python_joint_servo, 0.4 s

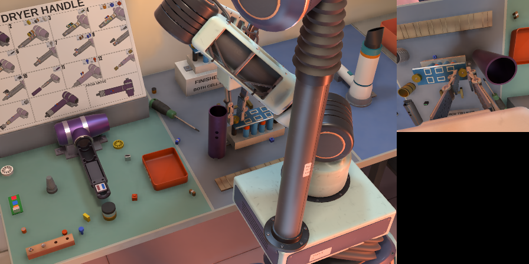R joints -59 50 -70 129 66 53 117, 397 11 99, 1 0 -100, -13 99 0, 22. Torso joints 345. Base. Camera -633 562 1125, 67 -29 -68, -39 -92 0
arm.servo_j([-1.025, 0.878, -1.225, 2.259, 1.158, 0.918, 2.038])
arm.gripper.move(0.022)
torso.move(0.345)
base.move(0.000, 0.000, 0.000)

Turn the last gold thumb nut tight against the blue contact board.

arm.servo_j([-1.062, 0.990, -1.308, 2.253, 1.230, 1.034, 2.795])
arm.gripper.move(0.000)
